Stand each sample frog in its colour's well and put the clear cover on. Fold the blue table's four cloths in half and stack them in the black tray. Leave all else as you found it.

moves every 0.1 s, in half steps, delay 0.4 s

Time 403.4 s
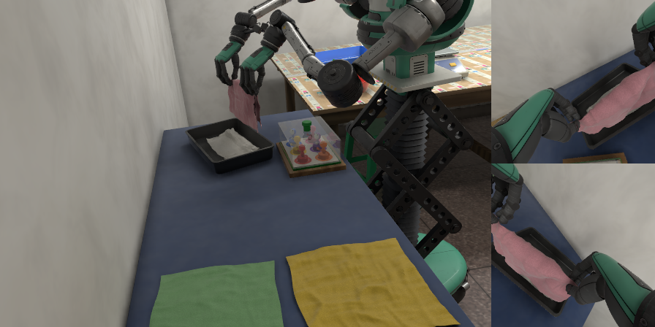C527 R476601613503600496416500445000t515540624i521554625m504554625r488548622l472550609e557536685 L496598568498600501593501536001t515460623i521447625m504441624r488448622l472446609e551581503

R500554500 L498534500e500496486
R496550499 L498534500e505504493
R496548501 L496532499e509508495
R496544499 L498532500e509510497
R496542499 L496530499
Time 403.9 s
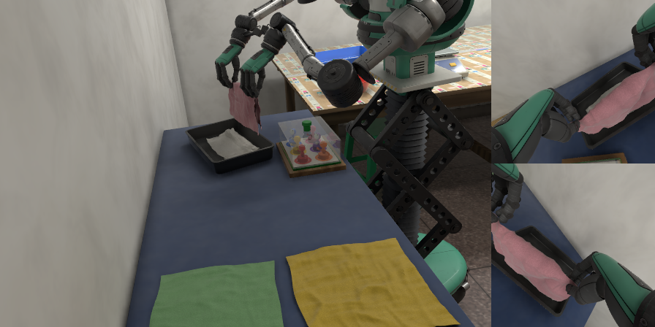C527 R476605613503600496416500445000t515540624i521554625m504554625r488548622l472550609e557537684 L496601568498600501593502536001t515460623i521447625m504441624r488448622l472446609e551580501

R492540499 L494530497
R483536493 L483526493
R471532489 L472524487
R464530486 L460522483
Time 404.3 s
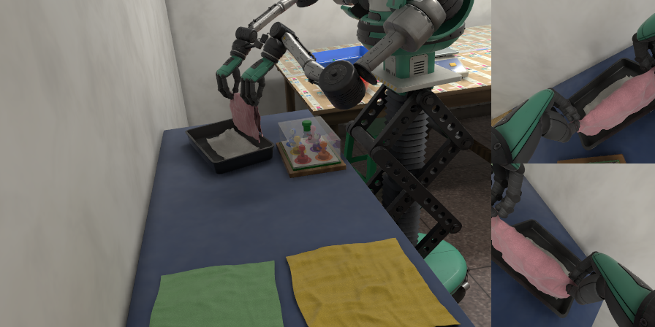C527 R475615613503600496416500445000t515540624i521554625m504554625r488548622l472550609e554539683 L495608568498600501593501536001t515460623i521447625m504441624r488448622l472446609e552581500

R460528483 L455524478
R464526484 L457526480
R470524487 L463530481
R475522490 L468534486
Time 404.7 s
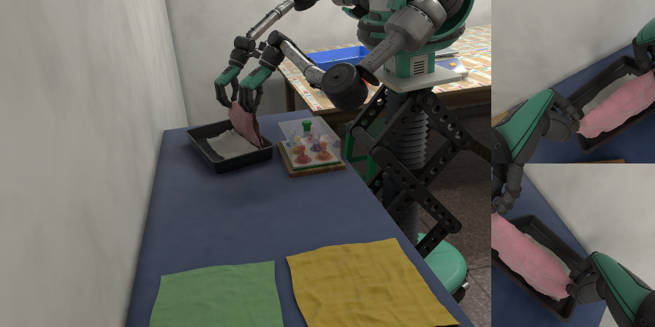C527 R472622612503600496416500445000t515540624i521554625m504554625r488548622l472550609e550542679 L492613567498600501593501536001t515460623i521447625m504441624r488448622l472446609e553582500

R477520490 L470538487
R479520490 L472540487e500500502
R479520490 L474538487e498498502
R483520493 L474534487
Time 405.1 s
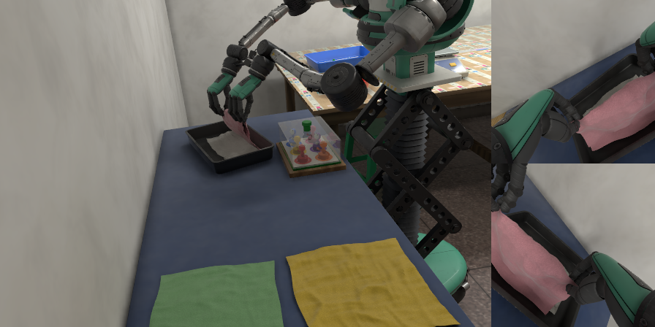C527 R465628609503600496416500445000t515540624i521554625m504554625r488548622l472550609e544545673 L484619563498600501593501536001t515460623i521447625m504441624r488448622l472446609e553582499

R485520493 L475534490
R485518495 L475532490
R487520494 L477532490
R487518494 L478530488
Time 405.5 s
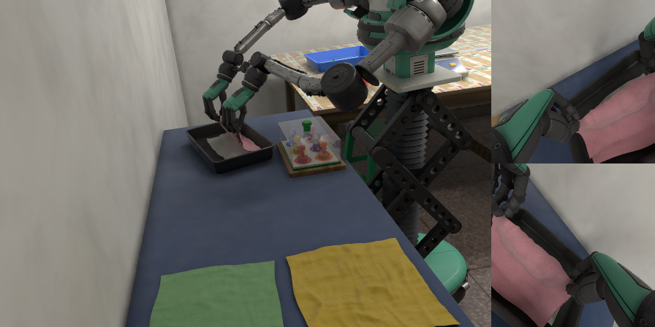C527 R461632607503600496416500445000t515540624i521554625m504554625r488548622l472550609e541548669 L478627560498600501593501536001t515460623i521447625m504441624r488448622l472446609e553582500

R489518494 L481528491
R490516496 L483524493
R492514497 L487522496
R492514497 L489520494
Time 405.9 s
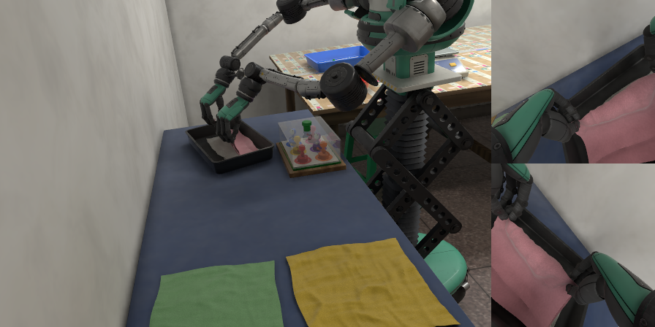C527 R457636606503600496416500445000t515540624i521554625m504554625r488548622l472550609e539551665 L473633558498600501593501536001t515460623i521447625m504441624r488448622l472446609e553583502

R492514497 L491520494
R494512497 L490516496
R496512499 L492514497
Re495498493 L496508499
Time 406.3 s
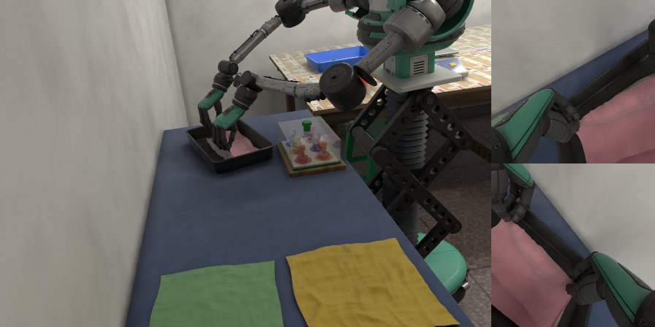C527 R455639605503600496416500445000t515540624i521554625m504554625r488548622l472550609e537553662 L469639557498600501593501535001t515460623i521447625m504441624r488448622l472446609e553583504

hold
hold
hold
hold
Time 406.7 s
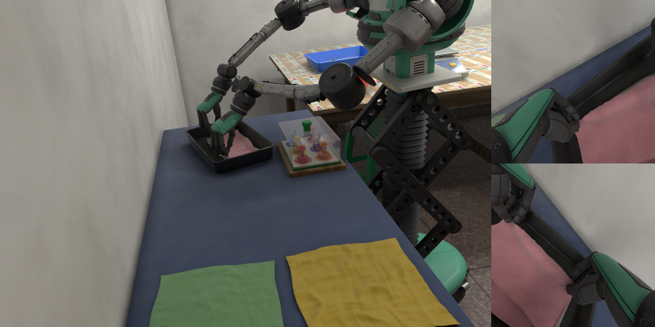C527 R454642604502600495416500445000t515540624i521554625m504554625r488548622l472550609e537555660 L467642556498600501594501535001t515460623i521447625m504441624r488448622l472446609e553583505

R498500500t500505498i500496498m501499499r499502500l499502500 Lt501496499i500503499m500499500r499498500l500499500
R496500497t500496500i500505500m500507500r499511501l498510501 Lt501505501i500494501m500494501r499491501l499493501
R494498497t500486501i500514501m500512500r499521501l499518501 L500498500t500515502i500485501m500489501r500484501l499485500
R494496497t500482501i500515500m500516500r500517500l501518500 L500496500t500518501i500483500m500489500r500483500l501484500
R492492497i500513500m500512500r501508499 L500492500i500487500l501489499
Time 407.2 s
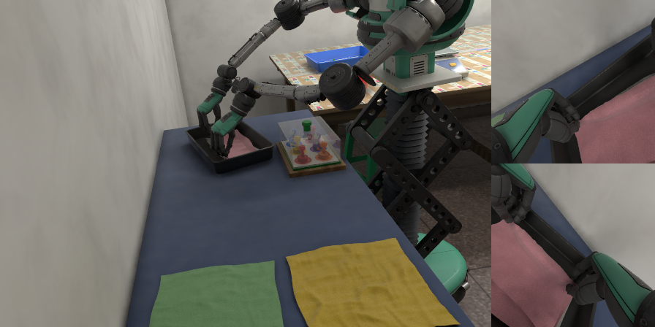C527 R454643604502600496416500445000t515540624i521554625m504554625r488548622l472550609e536555660 L467643556498600501593501535001t515460623i521447625m504441624r488448622l472446609e553583505

R494488497r501507499l501507499 L498490500t500506500r500494499l501493499
R494480497l500504499 L498484498i500498500
R496472497 L500478500
R496464497 L504468501
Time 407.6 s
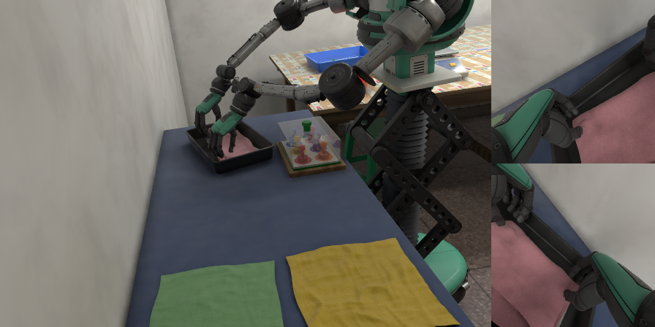C527 R453642604502600495416500445028t515525624i521567625m504568625r487567622l472569610e536555659 L467643556498600501593501535029t515475624i521432626m504430625r487431622l472430610e553583505

R496458497 L506462503
R498458500 L506458501e492486486
R498458500 L506458503
R502466500 L506460501
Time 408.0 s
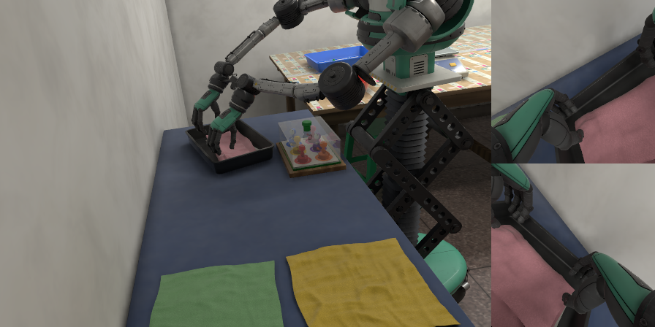C527 R452638603502600496416500445036t515521624i521572626m504572625r488573621l472574609e535554659 L467639556498600501593501536035t515479624i521428626m504428625r487427621l472425609e553583505

R500472500 L506468503
R502484500 L504480503
hold
L500498500
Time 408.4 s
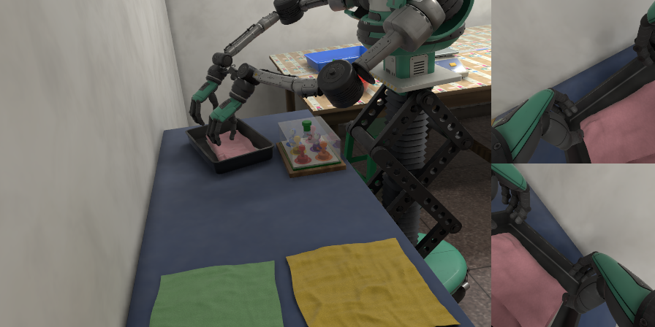C527 R451630603502600496416500445036t515521624i521572626m504572625r488573621l472574609e536550661 L468631556498600501593502536035t515479624i521428626m504428625r487427621l472425609e551581502

hold
hold
B500502500
B500508500
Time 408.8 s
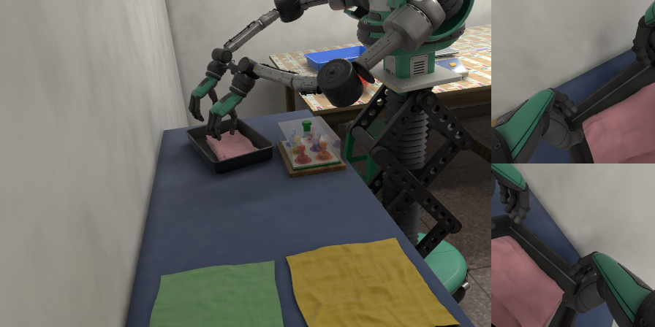C527 R452627603502600496416500445036t515521624i521572626m504572625r488573621l472574609e536548662 L469628557498600501593501536035t515479624i521428626m504428625r487427621l472425609e551580502

B500517500
B500528500
B500537500
B500546500
B500552500
B500558500
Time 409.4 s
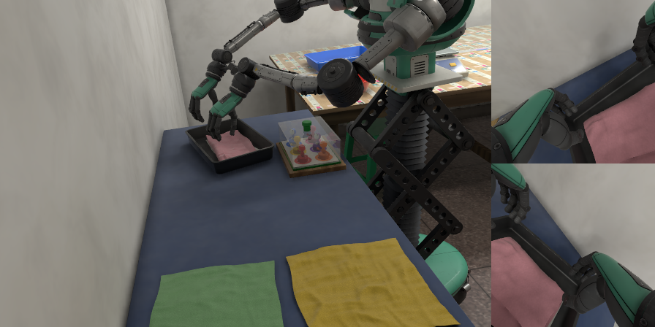C527 R452628601503600495416499445036t515521624i521572626m504572625r488573621l472574609e537548659 L469628555498600501593501536035t515479624i521428626m504428625r487427621l472425609e551580499

B500563500
B500567500
B500569500
B499570500
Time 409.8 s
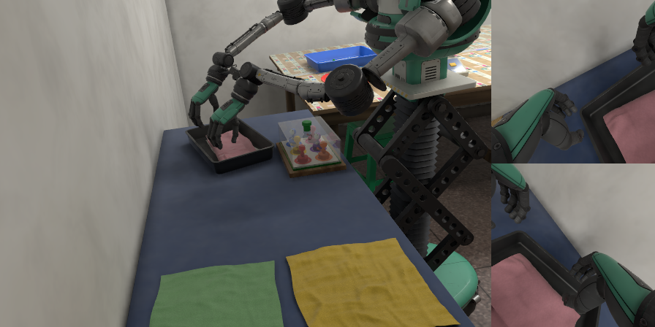C527 R454627583502600495416500445036t515521624i521572626m504572625r488573621l472574609e539548642 L471628537498600501593501536035t515479624i521428626m504428625r487427621l472425609e553580482

B499569500
B500567500
B500563501
B500558501
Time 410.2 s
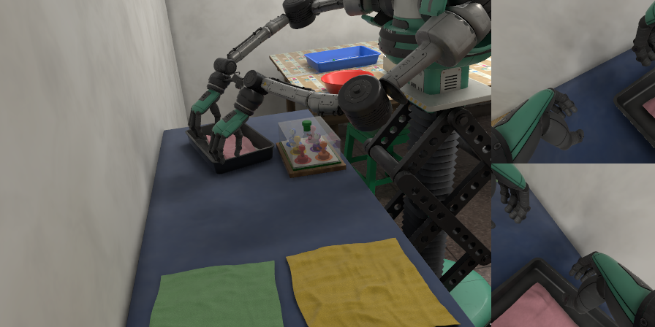C527 R457627557502600496416500445036t515521624i521572626m504572625r488573621l472574609e542548616 L474628511498600501593501536035t515479624i521428626m504428625r487427621l472425609e556580456

B500552500
B500545500
R499500504 B500537500
B500528500
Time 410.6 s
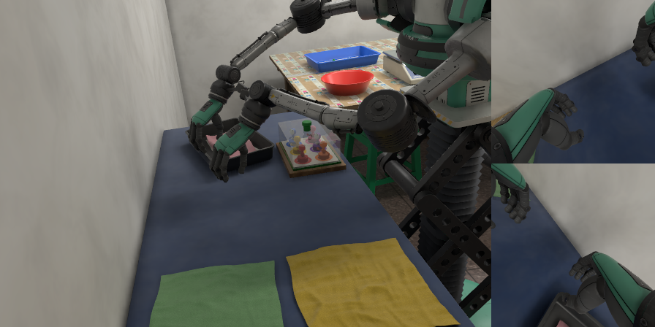C527 R460627530502600496416500445036t515521624i521572626m504572625r488573621l472574609e545548590 L477628484498600501593501536035t515479624i521428626m504428625r487427621l472425609e559580429

B500518500
B500508500
hold
hold
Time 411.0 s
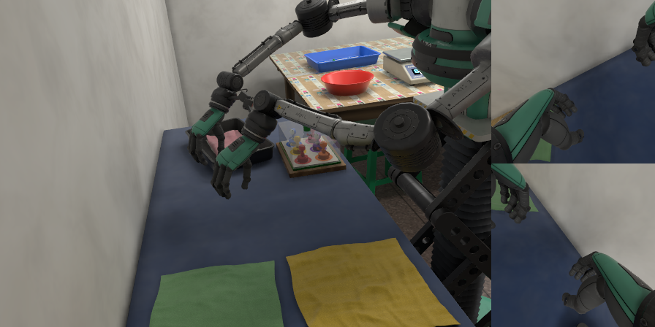C527 R462627511502600496416500445036t515521624i521572626m504572625r488573621l472574609e547548571 L479628465498600501593501536035t515479624i521428626m504428625r487427621l472425609e562580411

hold
hold
hold
hold
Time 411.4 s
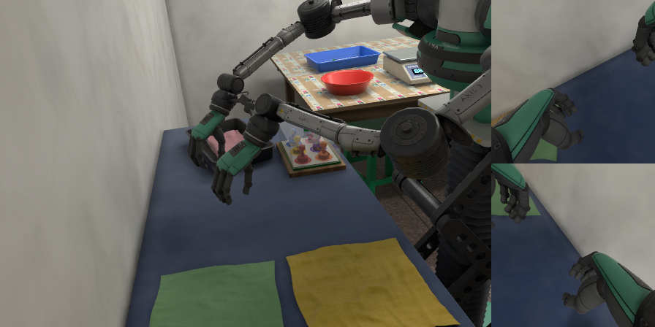C527 R463627507502600496416500445036t515521624i521572626m504572625r488573621l472574609e547548566 L480628460498600501593501536035t515479624i521428626m504428625r487427621l472425609e562580406

hold
hold
R507500493t500495500i500505500m500505500r500505500l500505500 L507500493t500505500i500495500m500495501r500496500l500496500
R517498483500502500500t500490500i500510500m500510500r500510500l500511500 L513500482500502500500t500510500i500490500m500489501r500490500l500490500
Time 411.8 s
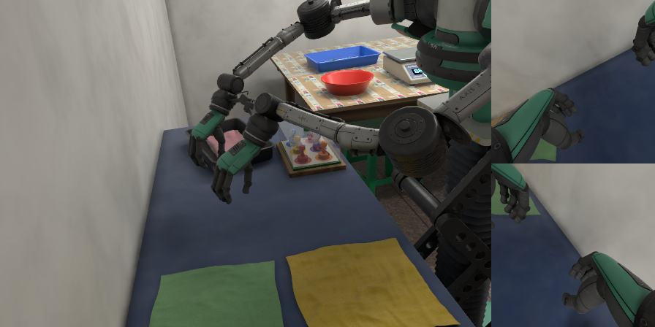C527 R463627507502600496416500445036t515521624i521572626m504572625r488573621l472574609e547548566 L480628461498600501593501536035t515479624i521428626m504428625r487427621l472425609e562580406

R527498470500504500500t500490500i500510500m500510500r500510500l501509500 L524500468500504500500t500510500i500490500m500490500r500490500l501493500
R537498462500506500500i500506500l500506500 L533498459500506500500
R549500450500506500500m500502500l500502500 L544500447500506500500l500497500
R559498439500506500500 L549500437500508500500
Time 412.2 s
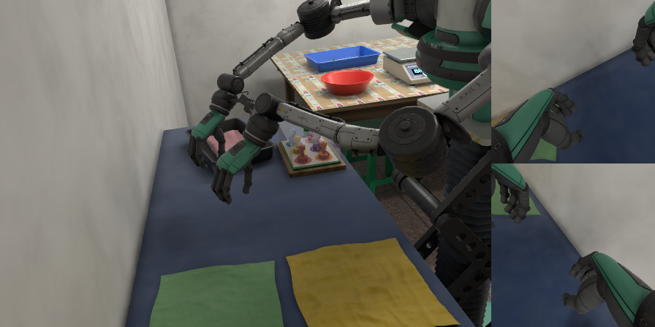C527 R463627507502600496416500445038t515520624i521574626m504574625r488574621l472576609e547548566 L480628461498600501593501536038t515480624i521427626m504427625r487426621l472424609e562580406

R567500430500508500500 L557500427500508500500
R571498427500510500500e495500493 L560500423500510498500e556494410
R574498425500510500500e492504486 L562500421502510498500e560486409
R574498425500508500500e491510482 L562500421502510498500e566480414
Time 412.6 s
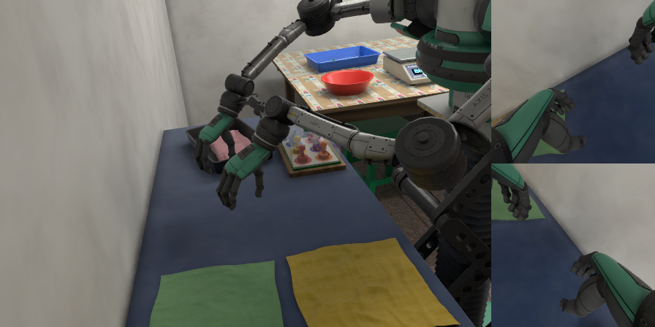C527 R470627500502600496414500448058t515511624i521583626m504583625r488584621l472586609e547546567 L486627453498600501595502532057t515489624i521417626m504417625r487416621l473416609e567582396

R572500423500508500500e488516476 L563500419500510500500e571476419
R572500425500510500500e485516469 L560500421500510500500e574468423
R572500425500510500500e484518461 L562502421500510500500e575460428
R574500425500510500500e483520457 L562500421500510498500
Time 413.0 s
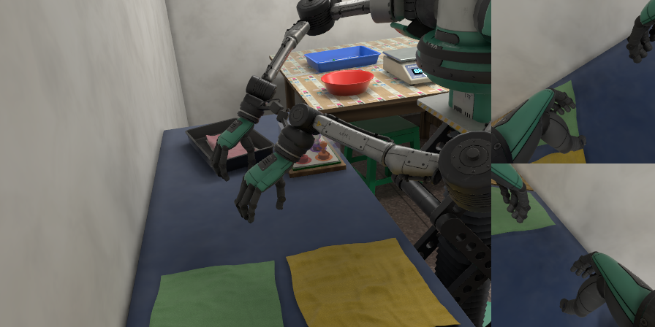C527 R483627486502600496412499453058t515510624i521583626m504583625r488584621l472586609e547546566 L498628438498600502597502526057t515490624i521417626m504417625r487416621l473414609e578581378

R574500425500508500500e483520448 L562500421500510498500
R574502425500508500500e482520442 L562500421500510498500
R572500425500510500500e483520436 L562500421500508500500
R574502425500510500500e486524429 L562500421500510500500
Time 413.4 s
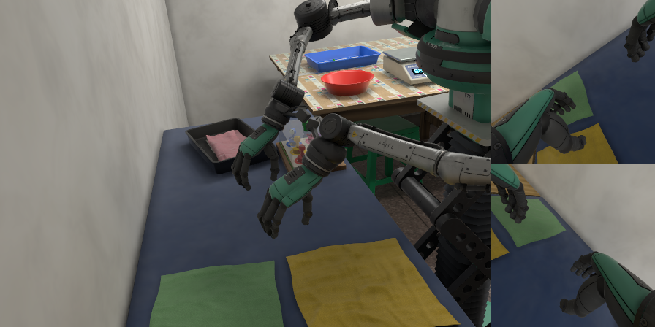C527 R498627471501600496409499459058t515510624i521583626m504583625r488584621l472586609e544549560 L510628422498600502598502519057t515490624i521417626m504417625r487416621l473414609e592576362

R574498425500510500500e489524425 L562500421502510500500
R572500425500508500500e493524422 L562500421502510500500
R569500431500508500500e497524422 L559502427500508498500
R562498436500508500500e503520425 L552498432500508500500
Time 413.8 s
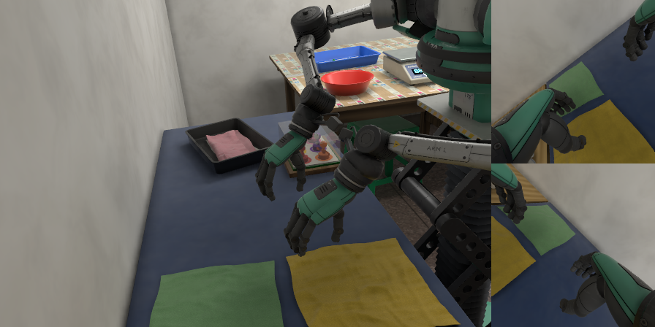C527 R512628456500600496406499465058t515510624i521583626m504583625r488584621l472586609e540553549 L522628406498600502599501513057t515490624i521417626m504417625r487416621l473414609e608563350

R554500446500506500500e505518434 L545500441500506500500
R547500453500506500500e506514442 L539500450500506500500
R537502462 L531500459500506498500
R532500469500504500500 L526500468
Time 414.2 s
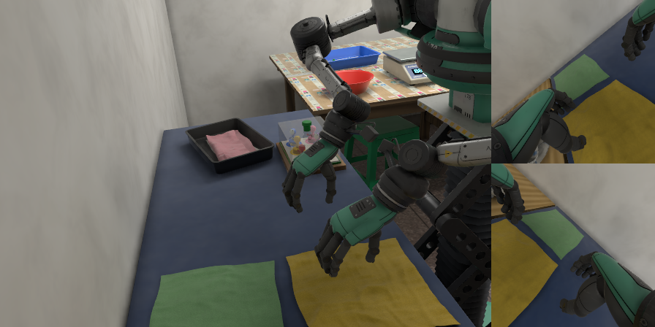C527 R526627441500600496404499471058t515510624i521583626m504583625r488584621l472586609e539558533 L534628391498600503600502506057t515490624i521417626m504417625r487416621l473414609e623545345

R520500479 L518500477500502500500
R515500486 L513500486
R507500493 L506500491
L503500496
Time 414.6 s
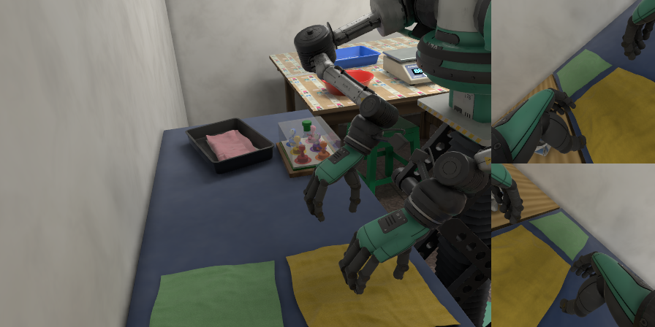C527 R536628431500600496403499475058t515510624i521583626m504583625r488584621l472586609e540561521 L542628380498600503600501501057t515490624i521417626m504417625r487416621l473414609e630533346

hold
hold
hold
R500506502 L500506502
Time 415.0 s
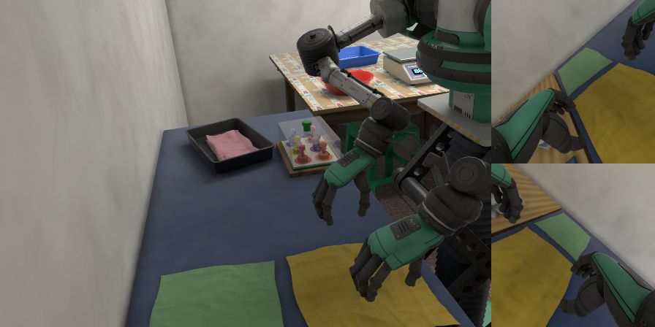C527 R539628428499600496403498476058t515510624i521583626m504583625r488584621l472586609e541563517 L545627377498600503600502500057t515490624i521417626m504417625r487416621l473414609e632529346

R498514502 L500514502
R498526502 L499524504
R498534502 L497534504
R497544504 L497544504
R495550503500498500500e506514499 L497550504
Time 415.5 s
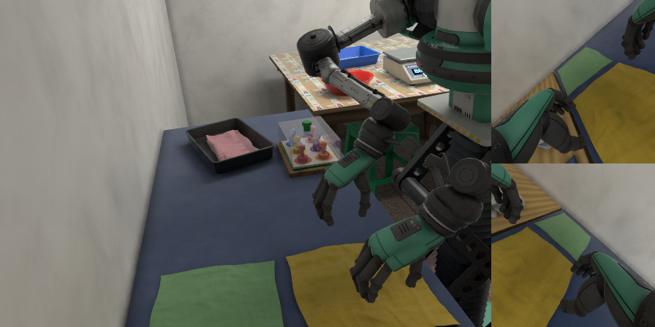C527 R539628428499600496403498476058t515510624i521583626m504583625r488584621l472586609e541563517 L545628377499600503600501500057t515490624i521417626m504417625r487416621l473414609e632530346

R495552503 L499550504
R495548503 L499548504500498500500
R499544504 L499542504
R500536502 L498536502
